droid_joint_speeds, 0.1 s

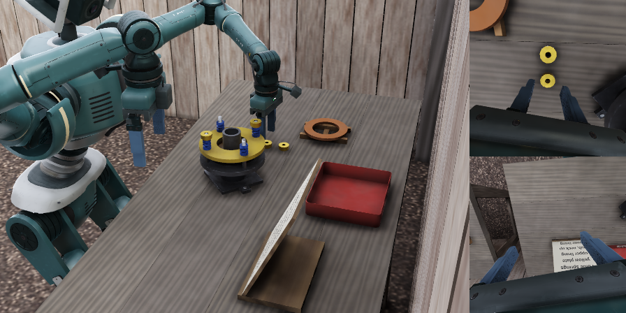R joints 152 55 -122 101 -54 105 -148, 376 -299 349, -1 -1 -100, -16 99 0, 110. L joints 109 68 -122 112 -89 74 31, 407 330 52, 0 0 -100, -19 -98 0, 46. Torso joints 383. Base. Camera 861 -1167 898, -30 81 -51, 94 33 -3

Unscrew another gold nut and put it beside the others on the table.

[0.00, 0.00, 0.00, 0.00, 0.00, 0.00, 0.00, 0.00, 0.51, 0.02, -0.01, 0.04, 0.34, 0.37, -2.13, 0.58, 0.000, 0.000, 0.000, 0.00]
